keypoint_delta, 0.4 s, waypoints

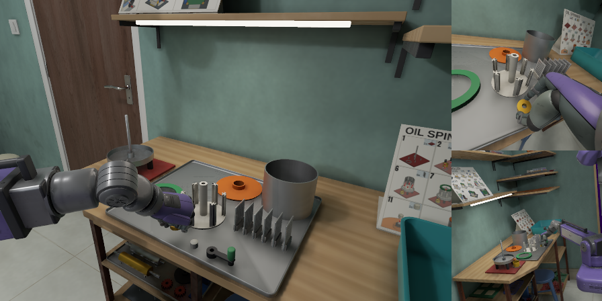R -111 429 548, -13 92 38, 95 0 32, 10, tips 15 26 122, 15 68 123, 7 33 78, -8 29 70, -17 31 62. Base. Camera 484, 1 39 92, 100 -3 0

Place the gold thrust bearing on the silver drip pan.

R460454543499500494479500493t501507498i500496500m500500500r500500499l501500501 B500500500
